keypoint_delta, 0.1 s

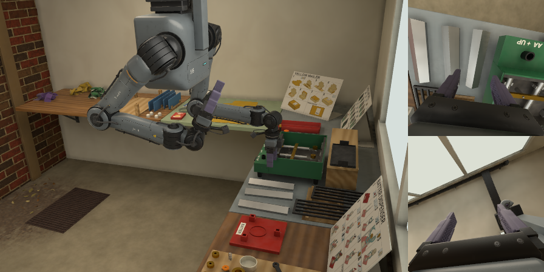R 31 334 1222, 43 -89 -14, 17 -7 98, 94. L 284 800 1609, 0 100 0, 37 0 93, 69. Base. Camera 932, -2 38 93, 100 5 0

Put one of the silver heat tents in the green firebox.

R500500500 L498548497499500500501500500 B500500500
